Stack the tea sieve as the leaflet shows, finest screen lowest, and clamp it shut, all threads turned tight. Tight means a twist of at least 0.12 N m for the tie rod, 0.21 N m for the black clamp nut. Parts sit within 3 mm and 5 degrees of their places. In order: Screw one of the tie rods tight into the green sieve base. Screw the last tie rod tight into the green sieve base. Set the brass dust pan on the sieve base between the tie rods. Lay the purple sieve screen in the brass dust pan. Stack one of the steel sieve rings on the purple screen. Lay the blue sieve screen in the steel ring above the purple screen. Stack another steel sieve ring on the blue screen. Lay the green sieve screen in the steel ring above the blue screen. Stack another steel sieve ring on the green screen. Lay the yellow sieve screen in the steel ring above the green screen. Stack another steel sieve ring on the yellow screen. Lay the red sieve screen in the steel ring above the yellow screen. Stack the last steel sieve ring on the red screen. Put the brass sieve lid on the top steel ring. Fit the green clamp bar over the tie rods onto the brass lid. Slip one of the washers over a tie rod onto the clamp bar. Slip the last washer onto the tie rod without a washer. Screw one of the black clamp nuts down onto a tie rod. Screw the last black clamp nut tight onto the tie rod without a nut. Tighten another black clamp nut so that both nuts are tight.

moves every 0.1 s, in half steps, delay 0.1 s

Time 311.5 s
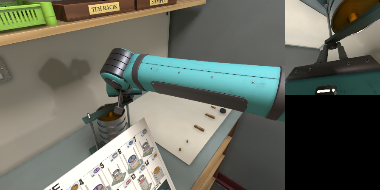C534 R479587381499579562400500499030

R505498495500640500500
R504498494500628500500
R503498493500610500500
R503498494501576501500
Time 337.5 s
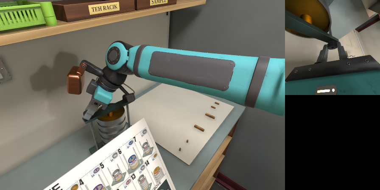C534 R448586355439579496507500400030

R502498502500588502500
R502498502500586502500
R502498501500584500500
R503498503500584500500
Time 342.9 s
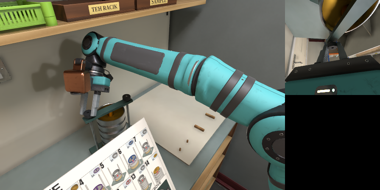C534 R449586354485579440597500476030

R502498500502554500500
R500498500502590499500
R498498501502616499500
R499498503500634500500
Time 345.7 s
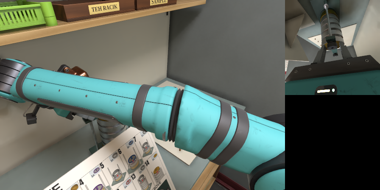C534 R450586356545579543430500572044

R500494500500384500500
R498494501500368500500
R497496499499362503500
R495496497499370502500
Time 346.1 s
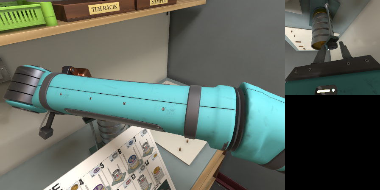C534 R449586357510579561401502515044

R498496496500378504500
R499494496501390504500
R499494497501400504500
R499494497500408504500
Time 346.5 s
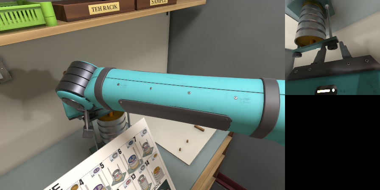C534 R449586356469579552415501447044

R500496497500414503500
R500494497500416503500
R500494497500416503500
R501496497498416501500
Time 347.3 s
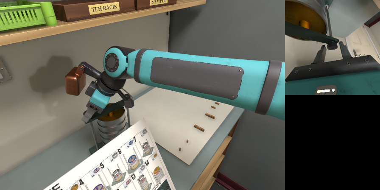C534 R448586355439580500501501400044

R505496494498376502500
R505496495498366500500
R504496495496362500500
R505496496496376499500
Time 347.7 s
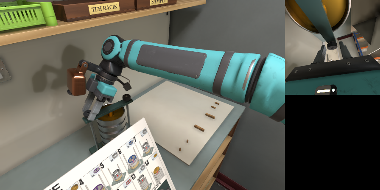C534 R448586354454580460567501425044

R506496497496394498500
R506496499497430499500
R506496498497462499500
hold
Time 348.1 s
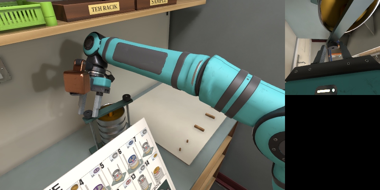C534 R449586354483579441596500473044

hold
hold
hold
R502496500500500500477
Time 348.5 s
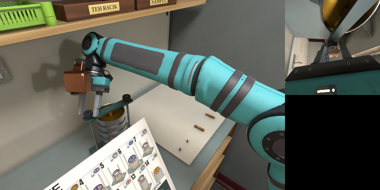C534 R449586354486579440597500476044

hold
hold
hold
R502496500500506500500
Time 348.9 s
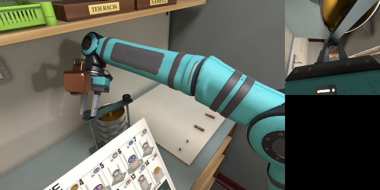C534 R449586354486579440597500476030

R502496500500528500500
R500496500500556500500
R500498500500590500500
R499498503500616500500
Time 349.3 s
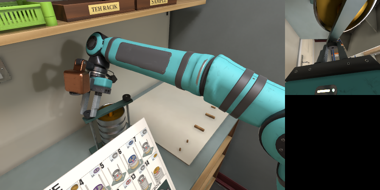C534 R449586354474579444591500458030

R499498503500632500500
R500498503500636500500
R500498503500628500500
R501498503500614500500
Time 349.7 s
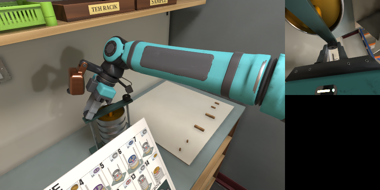C534 R448586355444579477537500407030

R501498502499602502500
R502498502500594502500
R502498502502588502500
R502498502502584500500
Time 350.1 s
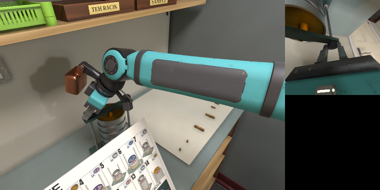C534 R448586356441579513478500403030

R502498501502582499500
R503498503500584500500
R505498501500584500500
R506498501500588500500
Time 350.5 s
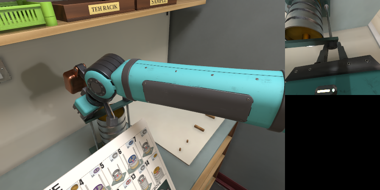C534 R448586356454579540434500425030

R506498503501596499500
R506498502501604498500
R506498501501616498500
R506498500501628498500
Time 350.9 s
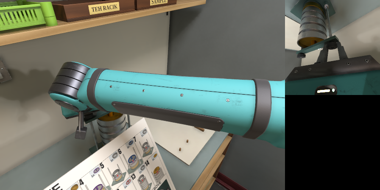C534 R449586357483579558404500471030

R508498500502636498500
R508498498502638498500
R507498497502624500500
R506498498502602499500
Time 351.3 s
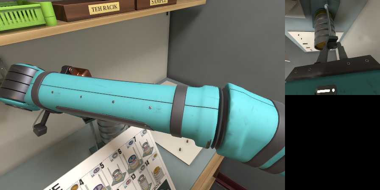C534 R450586356529579554412501547030

R503498498502566499500
R503498497500530500514
R503498500500488500500
R502498501500450500500
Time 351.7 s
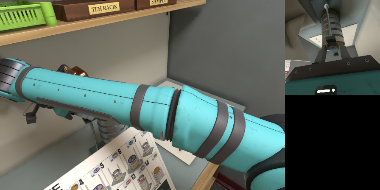C534 R450586356547579540435501576044

R501496501500412500500
R500494500499384501500
R498494501500368503500
R497494499499362503500
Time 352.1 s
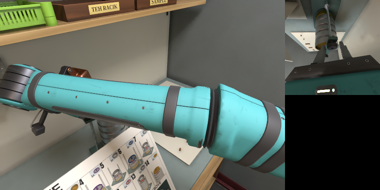C534 R450586357522579557406502534044

R498496499501370504500
R498496498500380504500
R498496498501390504500
R499494497501400504500
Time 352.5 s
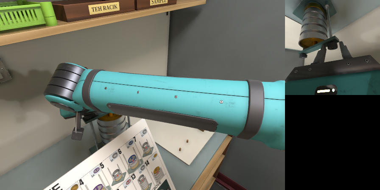C534 R449587357477580556408501461044

R499494497500408504500
R500494497500414503500
R500494497500416503500
R500496497500416503500
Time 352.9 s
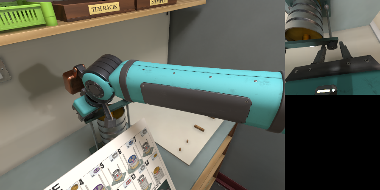C534 R448586356451579536441501419044

R502496496498418501500
R501496497498414501500
R501496496498408501500
R501496496498402502500
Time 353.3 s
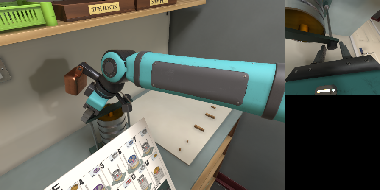C534 R448586355440580508487501401044

R502496496498390502500
R504496494496376502500
R505496495496364501500
R506496496496360500500
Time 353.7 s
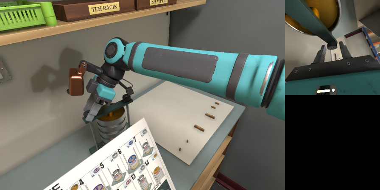C534 R448586355447580470550500413044

R507496497497374500500
R506496497497396500500
R507496496497430499500
R506494498
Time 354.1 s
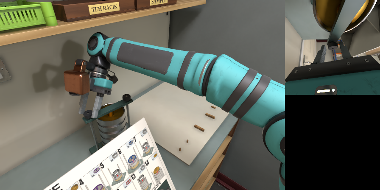C534 R448586354479579443594500466044

R506494498497486499500
hold
hold
R502500500
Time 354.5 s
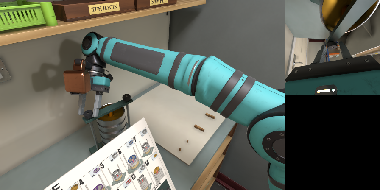C534 R449586354485579440597500476044

R502500500500500500477
hold
hold
hold
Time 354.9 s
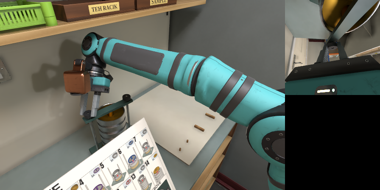C534 R449586354486579440597499476030

R502496500500504500500
R502496500500526500500
R500498500500554500500
R500498500500592500500
R499498503502618499500
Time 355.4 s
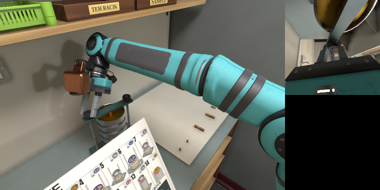C534 R449586354475579444591499459030

R499498503502634499500
R498498504501636502500
R500498503500626503500
R501498503501614503500
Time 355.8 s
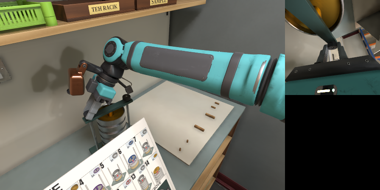C534 R448586355444580477537500407030

R501498502499602502500
R502498502500594502500
R502498502500588502500
R502498502500584500500
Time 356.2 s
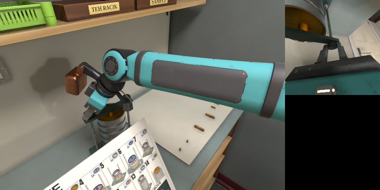C534 R448586356440579513478500402030

R502498501500582500500
R503498503500582500500
R504498502500584500500
R504498502500588500500
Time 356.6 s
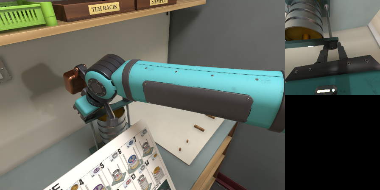C534 R448586356454579540435500424030

R504498501501596499500
R506498502501604498500
R506498501501616498500
R508498501502628501500
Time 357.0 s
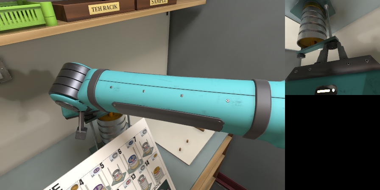C534 R449586357483579558404500471030

R508498500502636500500
R508498498502638500500
R506498497502624498500
R506498498501602497500
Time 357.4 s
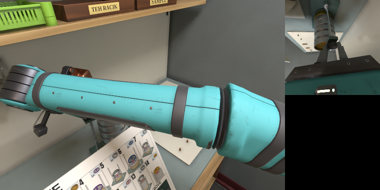C534 R450587356529579554412500547030

R503498498502566499500
R503498497500530500514
R501498499500486500500
R500498500500450500500
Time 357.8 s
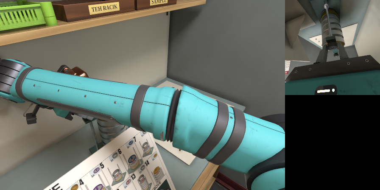C534 R450587356547579540435500576043

R501496501499412501500
R501494501499386501500
R500494503500368503500
R497494499501362502500
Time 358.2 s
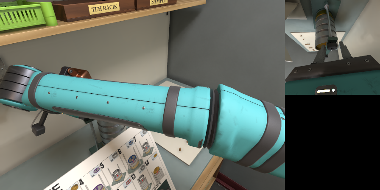C534 R449587357522579557406501534044

R498496499501368504500
R498496496500378504500
R499496496499390504500
R499494497501402503500
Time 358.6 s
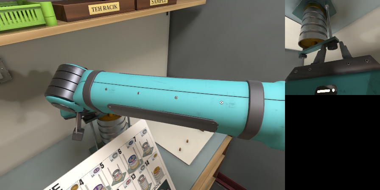C534 R449587357477580556408501460044

R499494497501408503500
R500494497500414503500
R500492497499416504500
R500494497500416503500
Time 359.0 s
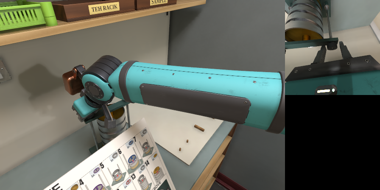C534 R448587356451579536441501419044

R501496497499416503500
R503496496499412503500
R503496497498408501500
R503496495498402500500
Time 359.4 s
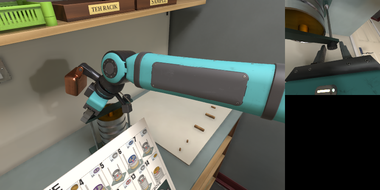C534 R448587355440579508487501401044

R502494496498390500500
R502496494498376502500
R503496495498366501500
R506496496497362501500
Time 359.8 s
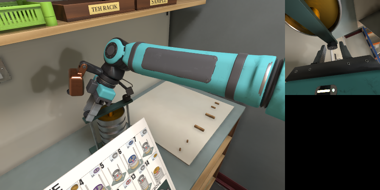C534 R448587355447580470550501413044

R508496496496374499500
R507496496496394498500
R505496497496430500500
R506494498497462499500
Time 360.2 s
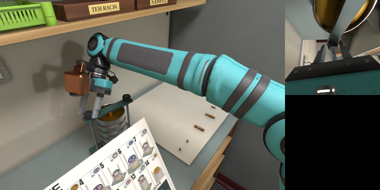C534 R448587354479579443594500466044

hold
hold
hold
R502498500498500500500
